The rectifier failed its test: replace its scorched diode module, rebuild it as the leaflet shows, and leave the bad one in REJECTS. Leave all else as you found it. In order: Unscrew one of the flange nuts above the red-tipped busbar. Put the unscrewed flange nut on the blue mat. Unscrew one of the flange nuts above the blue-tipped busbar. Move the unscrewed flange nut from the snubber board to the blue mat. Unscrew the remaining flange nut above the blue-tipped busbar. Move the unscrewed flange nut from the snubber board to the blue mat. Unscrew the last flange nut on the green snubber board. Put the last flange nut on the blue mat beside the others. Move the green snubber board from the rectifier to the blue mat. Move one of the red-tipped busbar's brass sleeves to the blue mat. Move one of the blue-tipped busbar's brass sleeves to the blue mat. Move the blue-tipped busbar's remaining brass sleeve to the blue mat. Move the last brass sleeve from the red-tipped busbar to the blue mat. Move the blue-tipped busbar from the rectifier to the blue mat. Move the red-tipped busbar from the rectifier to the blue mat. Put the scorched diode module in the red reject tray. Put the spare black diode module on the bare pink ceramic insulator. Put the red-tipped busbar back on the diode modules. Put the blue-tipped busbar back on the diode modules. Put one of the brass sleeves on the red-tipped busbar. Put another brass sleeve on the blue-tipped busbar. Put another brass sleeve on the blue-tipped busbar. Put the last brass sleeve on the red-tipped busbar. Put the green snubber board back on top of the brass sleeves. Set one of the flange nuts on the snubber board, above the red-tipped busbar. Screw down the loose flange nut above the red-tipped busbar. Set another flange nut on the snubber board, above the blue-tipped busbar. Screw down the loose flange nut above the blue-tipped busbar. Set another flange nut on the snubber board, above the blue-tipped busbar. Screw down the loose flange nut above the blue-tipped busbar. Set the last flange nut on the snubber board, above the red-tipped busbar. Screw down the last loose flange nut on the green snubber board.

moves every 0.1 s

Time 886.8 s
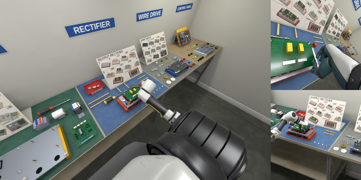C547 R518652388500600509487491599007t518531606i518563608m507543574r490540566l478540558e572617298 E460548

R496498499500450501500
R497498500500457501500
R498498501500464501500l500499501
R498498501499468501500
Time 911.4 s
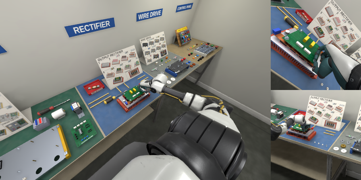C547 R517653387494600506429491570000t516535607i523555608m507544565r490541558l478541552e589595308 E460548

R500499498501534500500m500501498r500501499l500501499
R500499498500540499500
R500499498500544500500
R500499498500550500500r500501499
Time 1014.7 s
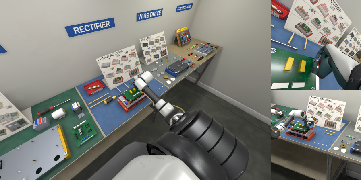C547 R504652403496600507453492588006t518532607i518563608m506543574r490540565l479539559e555619308 E460548

R498497499500456501500r500501501
R498498499500458500500
R498498500500459501500
R498498500500459501500
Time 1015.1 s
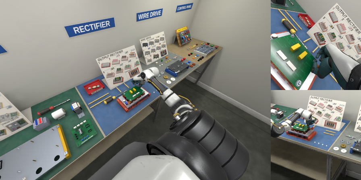C547 R504653403493600504411492546006t518532607i518563608m506543574r490540566l479539559e562610317 E460548

R499498499500460501500
R499498499500462501500
R498499499500466500500
R498499498500468500500
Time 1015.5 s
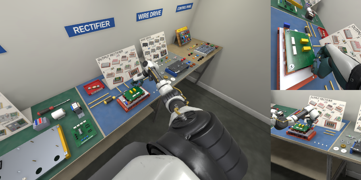C547 R503653403491600500400492495006t518532607i518563608m506543574r490540566l479539559e550603328 E460548

R498498497499477500500
R498497497499489500500
hold
hold
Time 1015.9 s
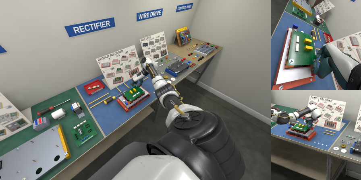C547 R503653402491600498403491480006t518532607i518563608m506543574r490540566l479539559e542598333 E460548

hold
hold
Rt500505500i501495500
hold
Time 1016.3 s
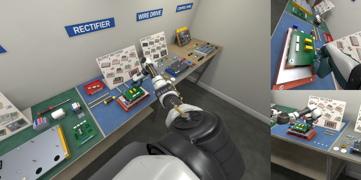C547 R503653402492600498402491480003t518534607i518560608m506543574r490540566l479539559e541598333 E460548

Ri501495500
Rt500498499i500495500
Ri500499500
Rt500503498i500497498m500500499r500500499l500500499
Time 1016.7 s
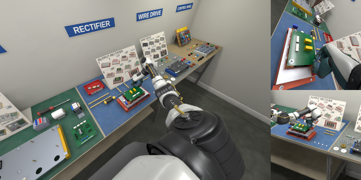C547 R503653402492600498402491480003t518533606i519557608m506543574r490540566l479539559e541598333 E460548

R501498498501504500500t500505498m500500497r500500497l500500498
R502499499501516500500t501506498i501495498l501500497
R501499499500527500500t500506497i501494497m500500497r500500497
R501499498500533500500t500507497m500500497r500501497l501501498
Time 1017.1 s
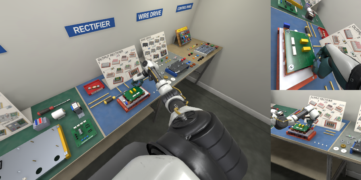C547 R503653403492600501401492506001t517534606i519556607m506544571r490540562l479539556e550603328 E460548

R501499498500536500500i501493497m500500497l500501498
R501499498500539500500t502508496m500500497r500501498
R501499498500541500500t502509496i501492497m500500497r500501498l500501498
R501499497501541501500t502510495i502492496r500501498
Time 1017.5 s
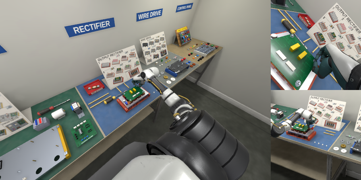C547 R504653403493600504419492558000t517534607i519556608m507544567r490542560l479541554e561609318 E460548

R500499497501541501500
R500499497501542500500t502511494i502491495m500501498r500501498l500500499
R500500497500544500500t503512493i501490494
R500500497500547499500
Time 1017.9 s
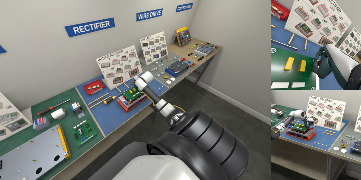C547 R504653403496600508467491594001t517535607i519556608m507545565r490543558l478541553e556619308 E460548

R500500498500551499500t503513492i501489493m500500499r500500499l500501499
R499499498500549499500
R498499498501531499500
R498499499501512499500
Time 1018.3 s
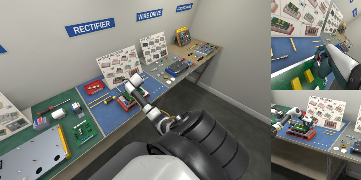C547 R505653402501600509520491598000t516535607i523556608m507545564r490542557l478542552e538624305 E460548

hold
Ri498489493m500501499r499501499l500500499
Rt503510495i497492495m500500499r500501499
Rt501503499i500497499m500499500r500499500l501500500
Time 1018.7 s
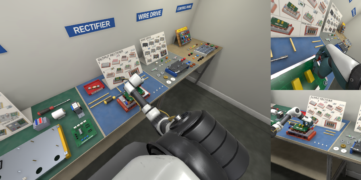C547 R505653402502600509521491597001t517534607i519556608m507545563r490543556l478542551e537624305 E460548

Rt499499500i503501500m500499501r500499501l500500501
Rt499496501i504503500
Rt499495501i502504500
Rt500497499
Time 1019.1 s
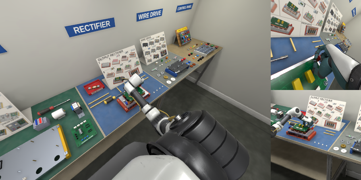C547 R505653402502600509521491597006t516530608i523559608m507544564r490542557l478542552e537624305 E460548

Rt501500499i499504500m500500504r500500502l501498502
Ri497503500m500500506r500500504l501499502
R500498499500495500500t501501500i496502500m500499507r500499503l501498505
R500497500500476500500m500500506r500497504
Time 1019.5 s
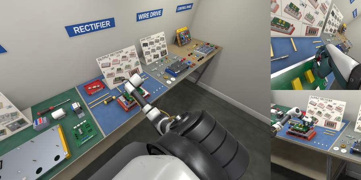C547 R505653403501600509514491599007t517531607i520562608m507543571r490541561l478540556e538624305 E460548

R500496500500458500500i498500500r500498504l500500503
R500496500500451500500i498500500l500500502
R500496499500452500500r500500502
R499497499500455501500m500500501r500500502
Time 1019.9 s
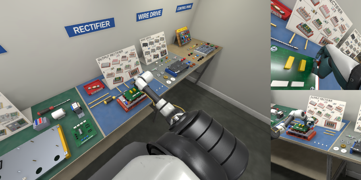C547 R504653403497600508450492586007t517531607i518562608m507544573r490540565l478539558e556619309 E460548

R498497499500457501500l501500501
R498497500500459501500r500501501
R498498500499459500500
R498498500499459500500
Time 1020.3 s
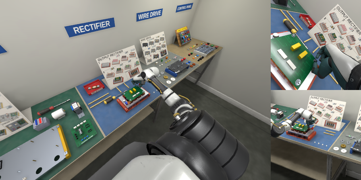C547 R504653403493600504410492543007t517531607i518562608m507544574r490540566l479540559e562609318 E460548

R498498500500460501500
R499498499500463501500
R498499498500466501500t501500500
R498499498500469500500
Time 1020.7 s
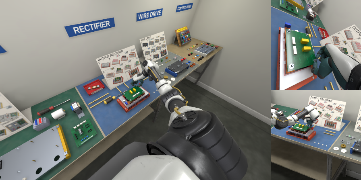C547 R503653403491600500401491493007t517531607i518562608m507544574r490540566l479540559e549602329 E460548

R498498497500479500500
hold
hold
hold
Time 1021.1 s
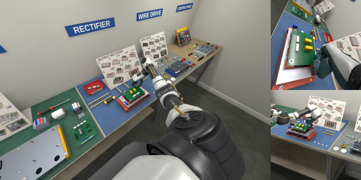C547 R503653402491600498402491480007t518531607i518562608m507544574r490540566l479540559e542598333 E460548

hold
Rt500505500i501495500
hold
Ri501495500
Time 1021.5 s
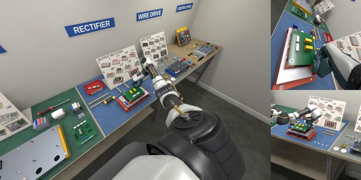C547 R503653402491600499402491480002t518534607i519558608m507544574r490540566l479540559e542598333 E460548

Rt499498500i500495500
Rt500498499i500499500
Rt500502497i500496497m500500499r500500499
R501498498500501500500t501504497i501497497m500500497r500500497l500500498
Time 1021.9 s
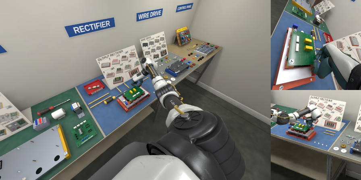C547 R503653402491600498402491480002t518533606i519556608m507544574r490540566l479540559e542598333 E460548

R501498499500512500500t501506498i501495498
R502498499500525500500i501494497m500500497r500500497l500500497
R502498498500532500500t500504499i501495498m500500497r500501497
R502498498500535500500t500504498m500500497l500500498
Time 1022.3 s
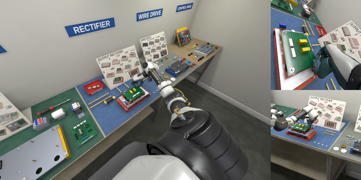C547 R504653403492600501401492515001t517534606i519557608m507544570r490541561l479540556e553604326 E460548

R502499498500538500500t500505498i501494497
R501499498501540500500
R501499498501541500500t501506497i501492496m500500499r500501499l500501499
R501498498501541500500t501508496i502491495m500500498
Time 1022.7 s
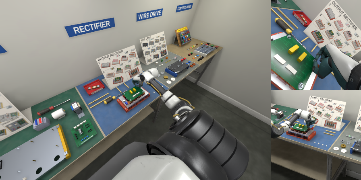C547 R504653403494600506425492566001t517534606i518557608m507544568r490542560l478540555e562611315 E460548

R501498498500542500500
R501498497500544500500t501509495i502490494r500500498l500500499
R500498497501545500500
R500499497501549499500t501510495i502489494m500501499l500500498
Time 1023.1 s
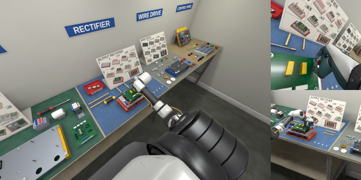C547 R505653403498600508478491597001t517535606i518557608m507544566r490542559l478541554e553620307 E460548

R500498497500552499500
R500498498500538499500t501508496i502490495m500500499
R499498498501517499500
hold
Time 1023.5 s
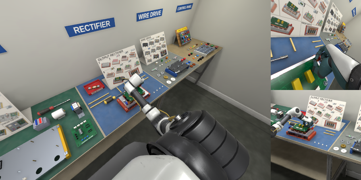C547 R505653402502600509521491597001t517535607i520556609m507544565r490542558l478541552e538624305 E460548

hold
Rt502506496i501492495l501500501
Rt500503498i500497498l501500500
Rt500499500i500501500l499500500
Rt500497501i500503500l499500500
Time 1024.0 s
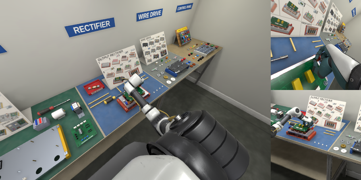C547 R505653402502600509521491597001t517534607i520557609m507544565r490542558l478541553e537624304 E460548

Rt500495501i500505500
R500498499
Rt500499499i499504500m500500503r500500502l501500502
Rm500499506l500500503
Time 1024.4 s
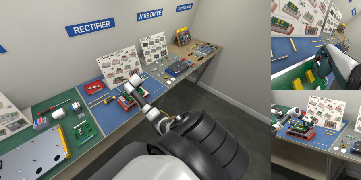C547 R505653402502600509521491597008t517531607i519563609m507544567r490542559l478540554e537624305 E460548

R500498499500499500500i499501499m500500506l501499505
R500497500500483500500m499500505r500500502
R500496500500462500500l501499503
R500496500500451500500m500500502r500500502
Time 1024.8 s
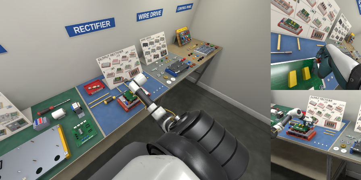C547 R505653403500600509487491599007t517531606i518563608m506544573r490542562l479539558e546623305 E460548

R500496500500451501500r499500502
R499497500500453501500i499499500m500500501l500500501
R498497499500456501500r500500502
R498498499500459500500t501501500
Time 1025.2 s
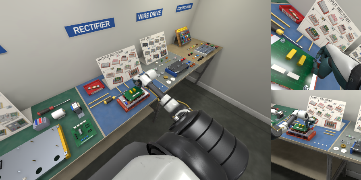C547 R504653403494600506430492570007t517531606i518562608m506544574r490542564l478539559e561614312 E460548

R498498500500459500500
R498498500499458500500r500499501
R498497499499459501500
R498498499500462501500r500499501
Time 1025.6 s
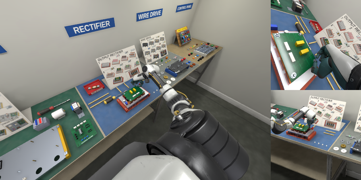C547 R504653403492600502402492520006t518532606i518562608m506544574r490541565l478539560e558606323 E460548

R498499499500465501500
R498499498500467500500
R498498497500476500500
R499498497500488500500
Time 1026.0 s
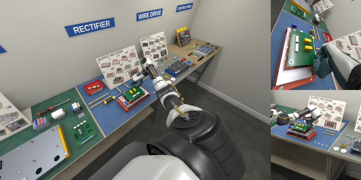C547 R503653402491600499402491481006t518532606i518562608m506544574r490540566l478539560e543599332 E460548

hold
R501497497500500500500
R500497498
Rt500501500i500499500
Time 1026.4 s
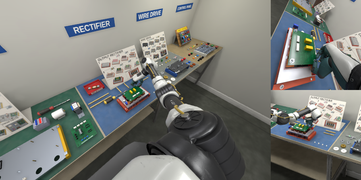C547 R503653403491600498403491480006t518532606i518562608m506544574r490540566l478539560e542598333 E460548

Rt500504500i501495500
hold
Rt500504500i501495500
Rt499498500i500495500
Rt500498499i500499499
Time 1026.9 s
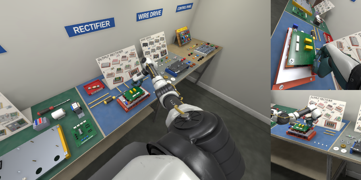C547 R503653403491600498402491480001t518534607i519557609m506544574r490540566l478539560e542598333 E460548

Rt501504497i501495497m500500499r500500499l501500499
Rt501510495i502492494m500500497r500500497l501500497
Rt501512494i502490494
R501498498500509500500m500500497r500500497l501500497
